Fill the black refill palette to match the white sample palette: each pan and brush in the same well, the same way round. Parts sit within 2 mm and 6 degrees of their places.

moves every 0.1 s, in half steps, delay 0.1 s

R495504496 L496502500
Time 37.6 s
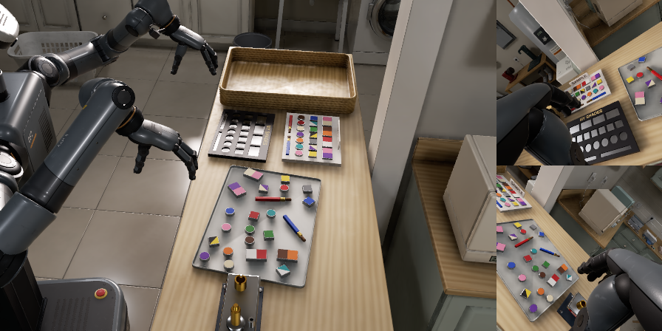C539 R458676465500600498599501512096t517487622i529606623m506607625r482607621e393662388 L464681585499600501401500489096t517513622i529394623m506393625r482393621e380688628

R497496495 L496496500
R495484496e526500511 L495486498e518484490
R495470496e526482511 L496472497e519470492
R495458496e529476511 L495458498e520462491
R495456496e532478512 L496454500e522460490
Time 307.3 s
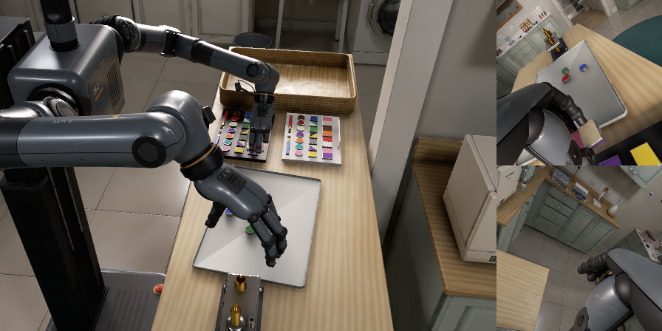C539 R504645390500600500592500460096t517487622i529606623m506607625r482607621e394611399 L512740573496600497500503600030t517477624i526430625m506430625r487459558e436679632

L508500589503436501500e444458535
L508500589504438503500
L510500588504438503500
L510500588503436501500
L510500588503436501500
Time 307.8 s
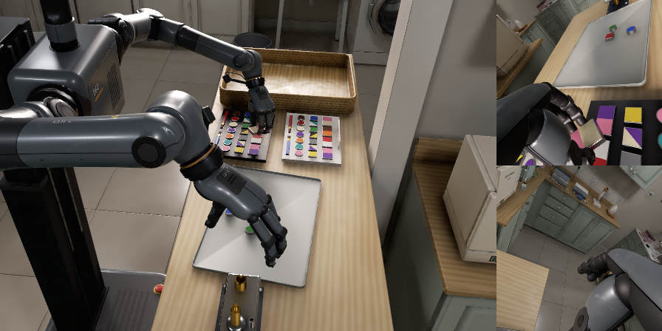C539 R504645389500600500592500460096t517487622i529606623m506607625r482607621e394611399 L515740598496600497442500582030t517477624i526430625m506430625r487459558e422668640

L508500589504438503500
L508502589504436503500
L509506586503438501500
L509522575503448501500
L507538558503458501500
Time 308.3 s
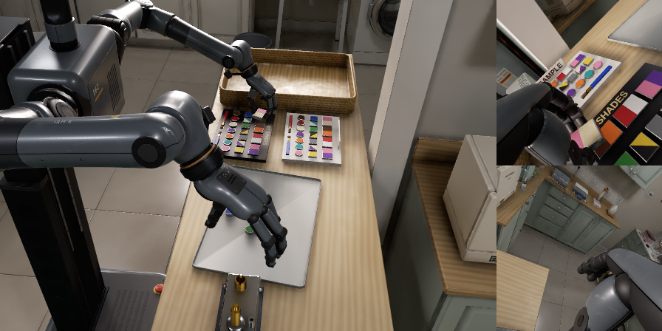C539 R504645389500600500592500460096t517487622i529606623m506607625r482607621e394611399 L517740622496600496406497534030t517477624i526430625m506430625r487459558e414660643

L504542532503476501500
L500536512
L498520501
hold
hold
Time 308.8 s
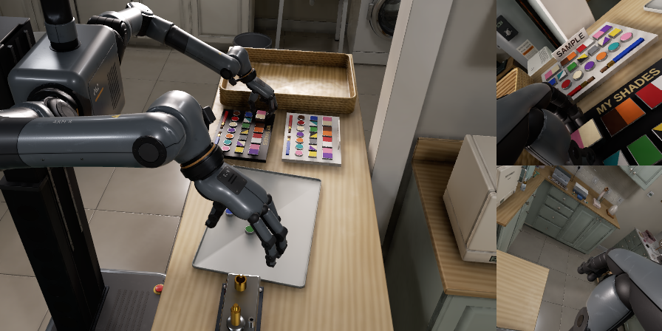C539 R504645389500600500592500460096t517487622i529606623m506607625r482607621e394611399 L518749630496600497401496515030t517477624i526430625m506430625r487459558e413666642

hold
L502504499
L502508499
L503508501
L504506503
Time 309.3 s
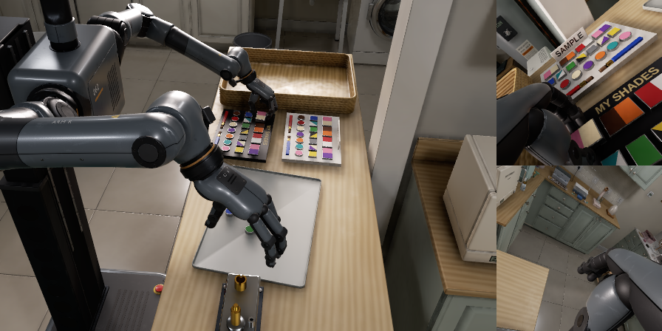C539 R504645389500600500592500460096t517487622i529606623m506607625r482607621e394611399 L518750630496600497401496516030t517477624i526430625m506430625r487459558e414667642

L504506503
L503504501503500501500t501495499m500503499r500499500
L504502498504500500500t500498500i500501500m500501500
L503502496506500499500t500501500i500499500m500499500r500501500
L501502497t500501500i500498500m500498500r500501500
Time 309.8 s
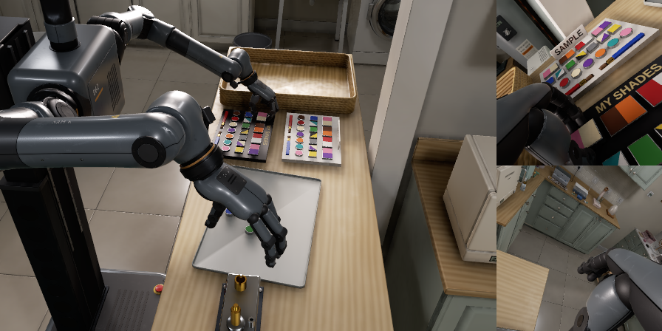C539 R504645389500600500592500460096t517487622i529606623m506607625r482607621e394611399 L519751630496600499401496516031t517478624i526431625m506431625r487458558e414669641

Lt500501500i500497500m500497500
Lt500502500i500496500m500497500
Lt500503499i500495500m500496500
Li500495500m500496500
Lt500501500i500495501
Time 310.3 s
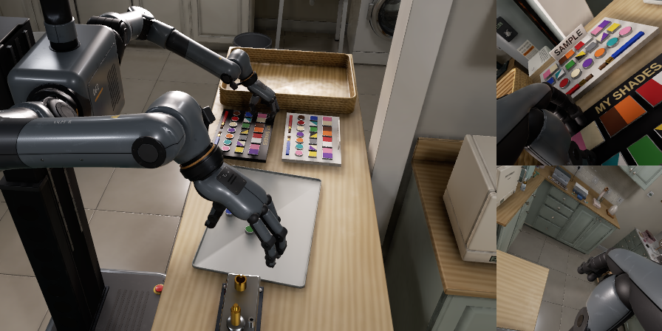C539 R504645389500600500592500460096t517487622i529606623m506607625r482607621e394611399 L519751630496600500401496516037t517481624i526428624m506427624r487459558e414669641

Lm500497501
L500500500
L500490500m500501500
L501480502m500501500
L501484502i500501500r500500503
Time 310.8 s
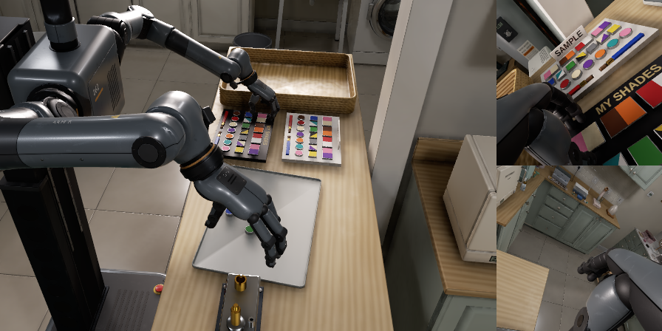C539 R504645389500600500592500460096t517487622i529606623m506607625r482607621e394611399 L519749630496600500401496516042t516482624i526423625m506424625r487459558e414668641

Li500502500r500501506
hold
L500498500r500500505
L500496500r500500503
L500486500
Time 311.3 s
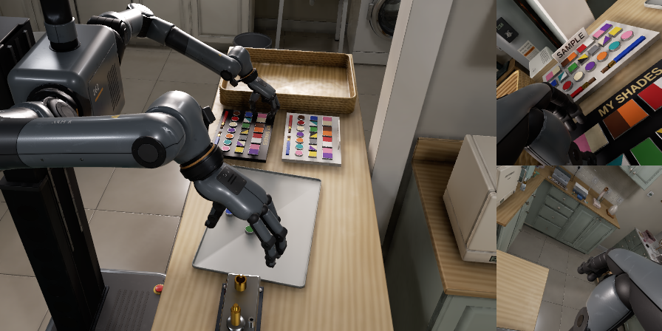C539 R504645389500600500592500460096t517487622i529606623m506607625r482607621e394611399 L519748630496600500401496516041t516482624i526425625m506425625r487460565e414667642

L500470500t500502500i500498500m500498500r500500501
L500446500
L501422502500496500500
L499400507502490499500e494416510
L500392512502480499500
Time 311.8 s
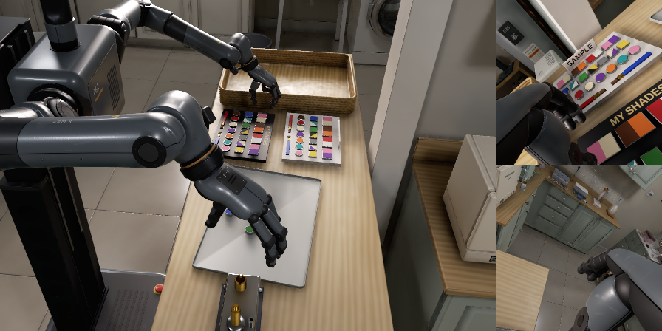C539 R504645389500600500592500460096t517487622i529606623m506607625r482607621e394611399 L519734631497600501401497513044t516484624i526423625m506423625r487460566e413658644

L501414518499464498500
L503446526499450498500
L503474530501450497500
L504492528500456496500
L502500520499468498500
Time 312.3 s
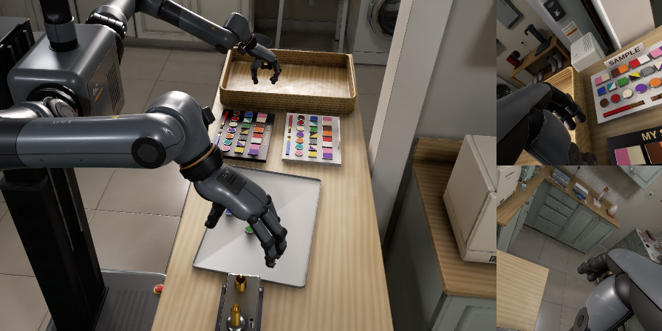C539 R504645389500600500592500460096t517487622i529606623m506607625r482607621e394611399 L520717637499600500403499476044t516484624i526423625m506423625r487460566e409647644

L501500511500482500500
L502500504502492499500
hold
hold
hold
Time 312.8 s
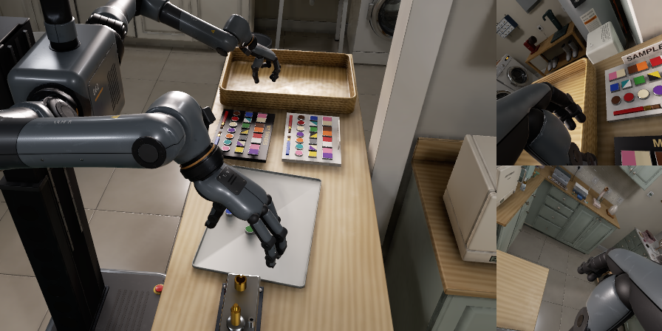C539 R504645389500600500592500460096t517487622i529606623m506607625r482607621e394611399 L520717639500600500407500463044t516484624i526423625m506423625r487460566e409650644

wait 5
L498500501
hold
hold
hold
hold
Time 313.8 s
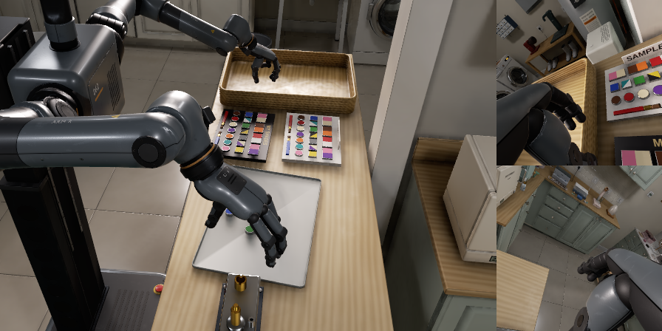C539 R504645389500600500592500460096t517487622i529606623m506607625r482607621e394611399 L520717639500600500407500464044t516484624i526423625m506423625r487460566e409650644

hold
hold
hold
hold
hold
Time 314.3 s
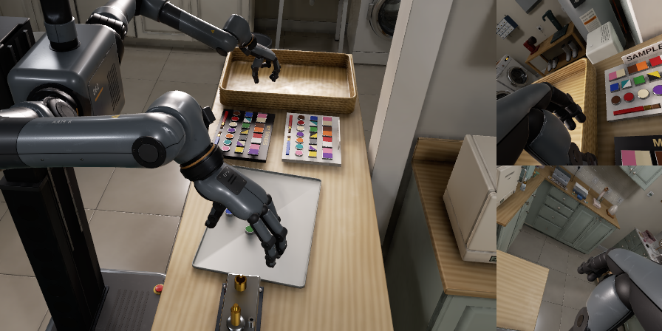C539 R504645389500600500592500460096t517487622i529606623m506607625r482607621e394611399 L520717639500600500407500464044t516484624i526423625m506423625r487460566e409650644

done
